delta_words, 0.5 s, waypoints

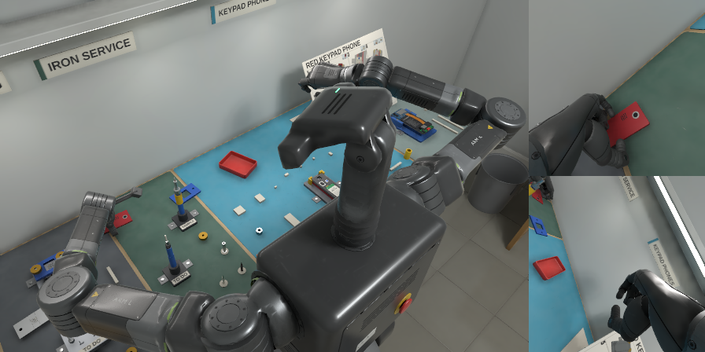R 146 654 990, -18 83 53, -91 -35 22, 4, tips 17 33 106, 18 61 108, 6 43 74, -10 40 66, -22 39 59. L -449 942 724, 0 100 0, 57 0 -82, 28, tips 15 -17 108, 16 -76 109, 6 -44 68, -10 -41 60, -21 -40 54. Base. Camera 1743, 1 71 70, 100 -1 0

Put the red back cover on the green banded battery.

R right 0 tipaway 0t500500500i500500500m500500500r500500500l500500500 L up 40 tipaway 0 close 16t500497500i500503499m500500499r500500499l500500499
